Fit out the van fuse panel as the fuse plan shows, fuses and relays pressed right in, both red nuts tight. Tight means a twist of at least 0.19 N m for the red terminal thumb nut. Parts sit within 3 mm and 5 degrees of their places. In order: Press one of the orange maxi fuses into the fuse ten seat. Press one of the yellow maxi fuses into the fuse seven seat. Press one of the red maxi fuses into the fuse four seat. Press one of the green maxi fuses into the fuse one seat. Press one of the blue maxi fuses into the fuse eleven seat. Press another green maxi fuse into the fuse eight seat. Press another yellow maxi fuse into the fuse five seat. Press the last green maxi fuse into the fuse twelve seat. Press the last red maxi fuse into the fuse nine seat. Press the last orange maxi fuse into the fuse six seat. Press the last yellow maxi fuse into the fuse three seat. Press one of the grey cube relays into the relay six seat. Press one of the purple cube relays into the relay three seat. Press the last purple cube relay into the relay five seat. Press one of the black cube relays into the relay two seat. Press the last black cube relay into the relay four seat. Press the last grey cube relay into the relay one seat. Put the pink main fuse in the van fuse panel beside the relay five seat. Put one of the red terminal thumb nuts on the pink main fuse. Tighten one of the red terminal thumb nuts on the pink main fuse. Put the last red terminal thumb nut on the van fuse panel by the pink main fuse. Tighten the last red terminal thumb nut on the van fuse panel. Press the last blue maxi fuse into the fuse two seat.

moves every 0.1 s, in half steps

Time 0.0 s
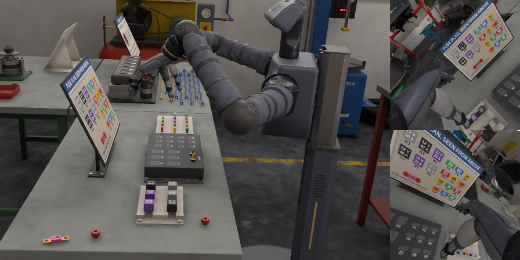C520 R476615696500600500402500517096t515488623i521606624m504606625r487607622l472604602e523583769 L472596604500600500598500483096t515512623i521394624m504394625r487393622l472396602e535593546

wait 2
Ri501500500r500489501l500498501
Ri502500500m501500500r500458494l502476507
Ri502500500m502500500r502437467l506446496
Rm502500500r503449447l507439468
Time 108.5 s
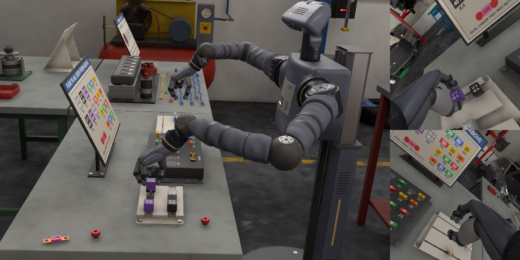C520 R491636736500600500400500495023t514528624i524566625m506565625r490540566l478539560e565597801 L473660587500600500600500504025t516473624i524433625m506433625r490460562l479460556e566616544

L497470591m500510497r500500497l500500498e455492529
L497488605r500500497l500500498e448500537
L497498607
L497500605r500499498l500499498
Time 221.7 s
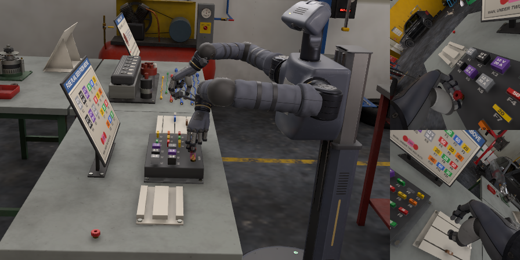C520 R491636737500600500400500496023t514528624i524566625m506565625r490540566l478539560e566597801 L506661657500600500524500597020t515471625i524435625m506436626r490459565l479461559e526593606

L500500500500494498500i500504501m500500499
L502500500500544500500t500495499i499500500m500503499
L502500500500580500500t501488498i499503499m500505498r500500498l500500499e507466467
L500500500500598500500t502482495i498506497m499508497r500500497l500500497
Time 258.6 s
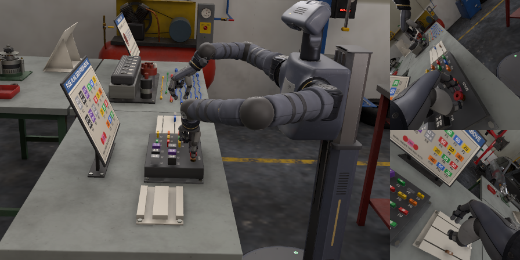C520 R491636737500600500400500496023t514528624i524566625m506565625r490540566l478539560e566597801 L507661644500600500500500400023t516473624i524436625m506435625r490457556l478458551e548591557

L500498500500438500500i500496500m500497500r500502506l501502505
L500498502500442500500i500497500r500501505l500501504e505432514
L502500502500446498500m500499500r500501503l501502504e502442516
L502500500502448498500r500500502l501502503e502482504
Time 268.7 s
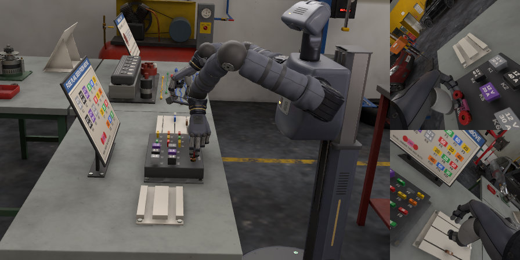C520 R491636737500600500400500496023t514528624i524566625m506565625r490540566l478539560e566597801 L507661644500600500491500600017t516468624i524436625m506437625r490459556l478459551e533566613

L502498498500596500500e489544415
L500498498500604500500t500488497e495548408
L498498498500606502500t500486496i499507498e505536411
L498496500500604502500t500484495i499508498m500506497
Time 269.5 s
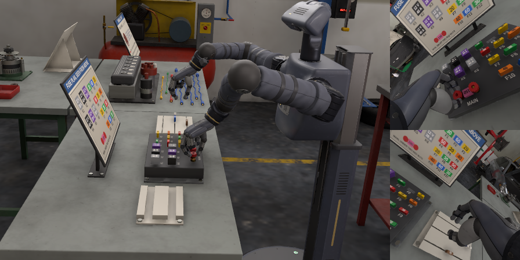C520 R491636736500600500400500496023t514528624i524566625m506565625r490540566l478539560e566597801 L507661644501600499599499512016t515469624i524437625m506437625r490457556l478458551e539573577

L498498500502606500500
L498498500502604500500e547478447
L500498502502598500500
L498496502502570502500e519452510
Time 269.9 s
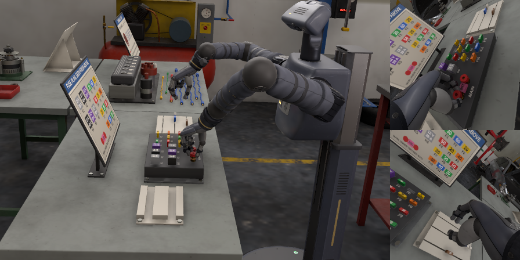C520 R491636736500600500400500496023t514528624i524566625m506565625r490540566l478539560e566597801 L507661643500600499576499435016t515468624i524437625m506437625r490457556l478458551e548568566

L498496502502538502500t500484495m500507497
L498496504502522500500
L498496502502520498500
L500496502500520498500e498464536
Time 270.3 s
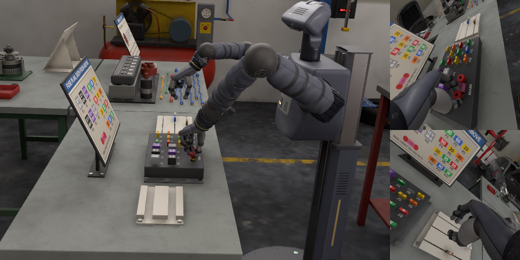C520 R491636736500600500400500496023t514528624i524566625m506565625r490540566l478539560e566597801 L507661643501600500562499421016t515469624i524437625m506437625r490457556l478458551e549560572

L498496502500518500500t500486496i499506498m500505498e498482520
L498496502500518502500t501484495m500506497e500500500
L498496502500518502500t501483495
L498496502500518500500i498506498
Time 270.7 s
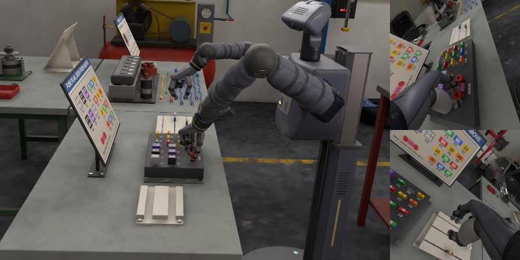C520 R491636736500600500400500496023t514528624i524566625m506565625r490540566l478539560e566597801 L507661643500600499552499415016t515469624i524438625m506438624r490457556l478458551e549560571

L498496502502518500500
L498496502502522500500
L498496504500538500500e502604443
L498498504500556500500e499626450
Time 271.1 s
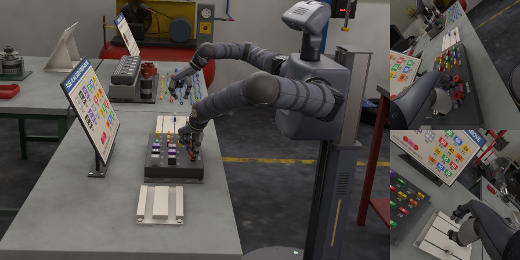C520 R491636736500600500400500496023t514528624i524566625m506565625r490540566l478539560e566597801 L507661644500600499529499404017t515470624i523438625m506438624r490457556l478458551e549577560

L500496502502564500500t500485495i500505498m500504498e493614475
L500496502502566500500t500494498i500502499m500502499
L500498502500562498500t500501500i499500500m500499500
L500496504500522498500t500503500i499499500m500499500
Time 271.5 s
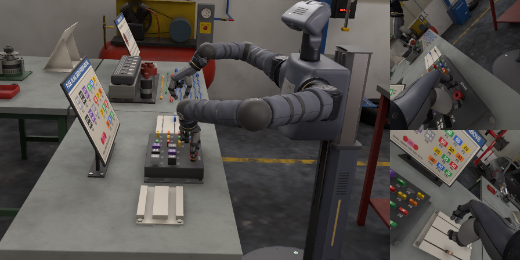C520 R491636737500600500400500496023t514528624i524566625m506565625r490540566l478539560e566597801 L507661644500600500485500401019t516471625i523436625m506437624r490457556l478458551e546595558

L500498502500472500500t499503500i500497500m500497500
L502498500500444500500t499503500i500496500m500496500e520458484
L502500498500438500500t499504499i500496500m500496500r500500503l500501502
L500500500500440500500t500503500i500497500m500497501r500501504l501502505
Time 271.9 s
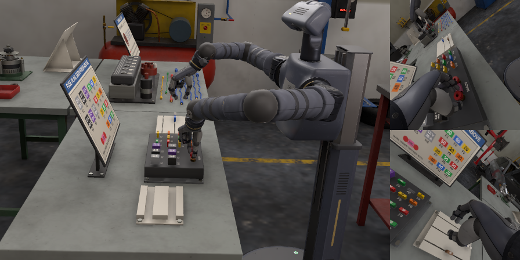C520 R491636736500600500400500496023t514528624i524566625m506565625r490540566l478539560e566597801 L507661644500600500524500403028t515476624i523432625m506433624r490458558l478459552e549588556

L500500500500442500500t500501500m500498501r500502507l500501504e507434511
L502500500500446498500e503444514
L504500500500448498500m500499500r500499503l500500502e502486502
L502502500500450500500r500500502e501530490
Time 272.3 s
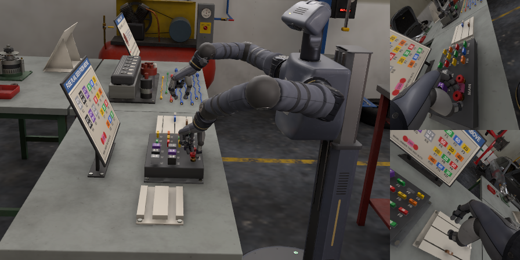C520 R491636737500600500400500496023t514528624i524566625m506565625r490540566l478539560e566597801 L507661644501600499560499420030t515476624i523431625m506431625r490459563l478460556e550579558

L500500500500446500500r500500502e500556482
L500500498500430500500r500501502l500500502
L498500500500414500500
L498498502500404502500
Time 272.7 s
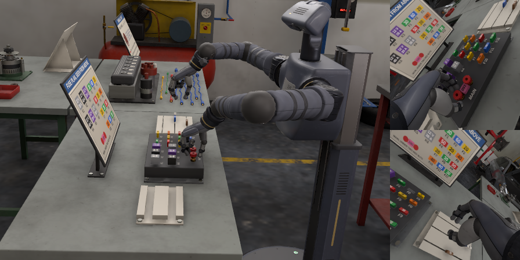C520 R491636736500600500400500496023t514528624i524566625m506565625r490540566l478539560e566597801 L507661644501600500593499464030t515476624i523431625m506431625r490460566l478460558e548589557

L498498502498398500500l501500501
L500500502498394500500e436512585
L500502502498392500500
L500502500498394500500l500501501e447516594
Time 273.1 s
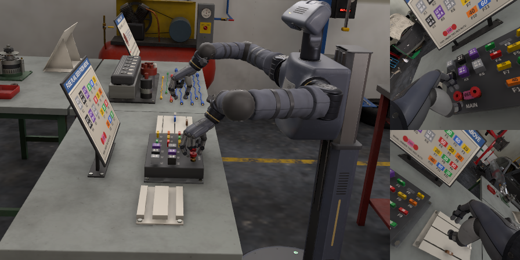C520 R491636737500600500400500496023t514528624i524566625m506565625r490540566l478539560e566597801 L507661644500600501595500532030t515476624i523431625m506431625r490460566l479460559e536593573

L502502500498394498500e457486595
L502500502498394498500e467456594
L502498502498394498500t500497500i500501500m500502500e476466585
L500498500498394498500t500495500i500504500m500505500e483472574
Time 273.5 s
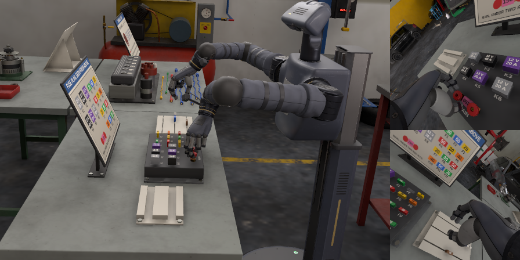C520 R491636737500600500400500496023t514528624i524566625m506565625r490540566l478539560e566597801 L507661644499600501535500594028t515475624i523432625m506432625r490460566l478461560e529588591

L502500500498396496500t500495500e491460569
L504500504500422496500t500495500i500504500m500505500e509398590
L500498502500452500500t500496500i500504500m500505500e523382590
L498494498500468502500t500496500i500499500m500505500e525418568
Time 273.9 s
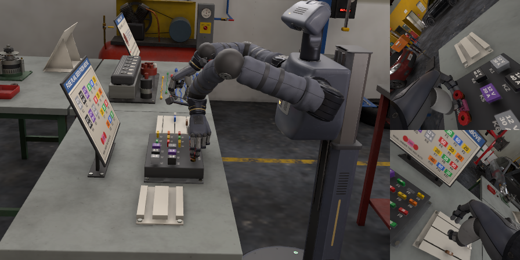C520 R491636737500600500400500496023t514528624i524566625m506565625r490540566l478539560e566597801 L507661644500600499484501599019t514470625i524435626m506437626r490460566l478461560e531571609

L500496500502472500500t501497499i500501500m500501499e519452550
L498496498502476500500t502491497i499504499m500504498r500500498l501499498e514468543
L496498498500486500500t502485495i499508498m500506497r500500497
L498498500t503487496i499506498l501499497
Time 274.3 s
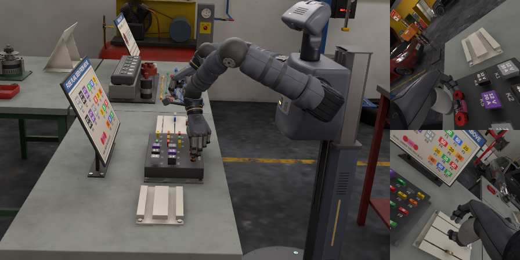C520 R491636737500600500400500496023t514528624i524566625m506565625r490540566l478539560e566597801 L507661644500600500470500596017t513468624i523436625m506437625r490460564l479460558e534564617

Lt503487496i499506498m500507497r500500497
Lt504486496i499507498r500500497l501500498
L500498498500506500500t504485495i499508498m499508496l500500498
L500498498500530500500r500500497l500500498e498504478
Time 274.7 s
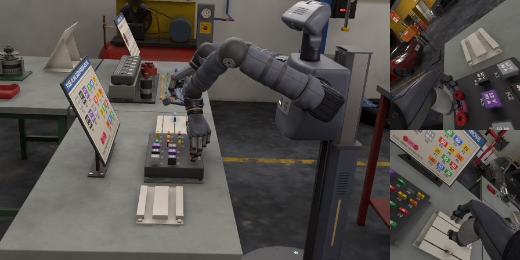C520 R491636737500600500400500496023t514528624i524566625m506565625r490540566l478539560e566597801 L507661644500600500475500597016t514468624i524436625m506438625r490460561l479460555e534564617

L500498496500556500500l500500498e491518453
L500498496500582500500e487534429
L498498496500598500500r500499497l500499498e489544411
L498498498500604500500t501484495m500505498l500499498e495548408
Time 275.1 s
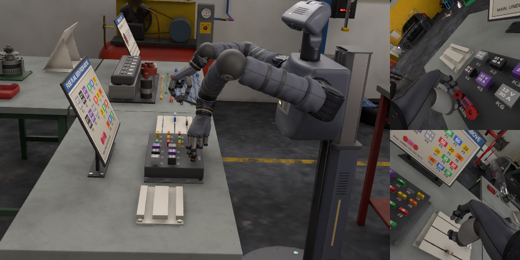C520 R491636737500600500400500496023t514528624i524566625m506565625r490540566l478539560e566597801 L507661644501600500528500596016t516469624i523436625m505439624r490460558l478460553e531571603

L498498498500604502500e507532411
L496498498500604502500
L496498500500606502500r500498499l500499499
L498498500500606500500e538484418
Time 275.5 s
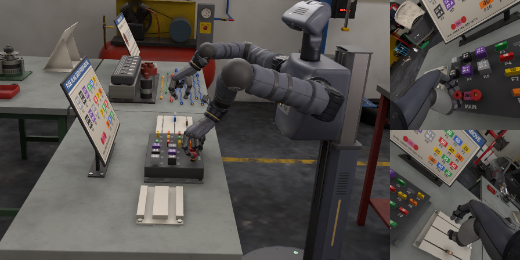C520 R491636737500600500400500496023t514528624i524566625m506565625r490540566l478539560e566597801 L507661644500600500592500539016t515469624i523437625m505439625r490458556l478458551e535574586

L498498500502606500500e547486411
L498498500502606500500
L498498502502606500500e551490428
L498498502502604500500e545474453
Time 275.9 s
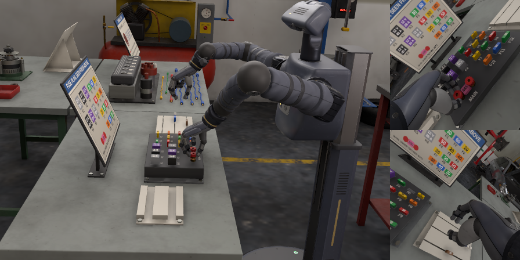C520 R491636736500600500400500496023t514528624i524566625m506565625r490540566l478539560e566597801 L507661643501600499592499462016t515469624i523437625m505439625r490457556l478458551e545571568

L500498502502598500500
L500498502502568502500e515454513
L500498504502536502500
L500498504500522500500
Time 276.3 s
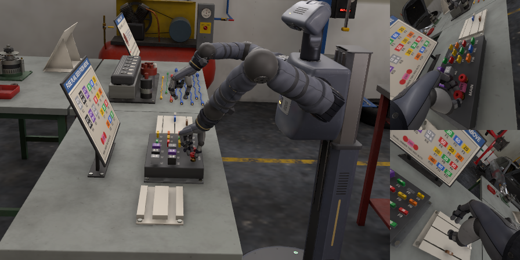C520 R491636736500600500400500496023t514528624i524566625m506565625r490540566l478539560e566597801 L507661643500600500567500426016t515469624i523436625m505439625r490457556l478458551e549563568

L500498504500520500500e499470528
L500498504500518500500e499474528
L500498502500518500500e500484518
L500498502500518500500e500502500
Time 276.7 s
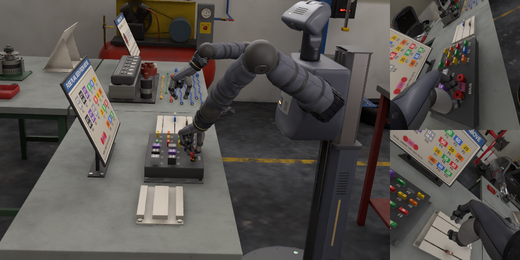C520 R491636737500600500400500496023t514528624i524566625m506565625r490540566l478539560e566597801 L507661643500600499556500417016t515469624i523436625m505439625r490457556l478458551e549558574

L498498504500518500500
L500498504502518500500
L500498504502520498500
L500498504500524498500
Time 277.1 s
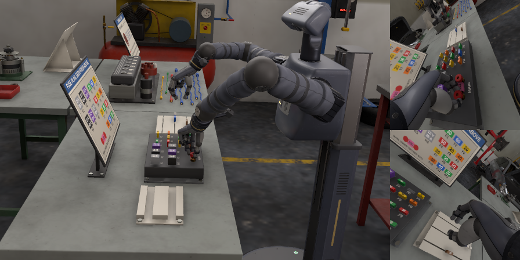C520 R491636736500600500400500496023t514528624i524566625m506565625r490540566l478539560e566597801 L507661643500600500543500410016t516469624i523437625m505439624r490457556l478458551e549567565

L502498504500540498500t500484495m501504498e502602445
L502498504500558500500e499626452
L502498502502566500500t500487496i499505498e492616477
L502498502502566498500t500495499i500502500m500502500
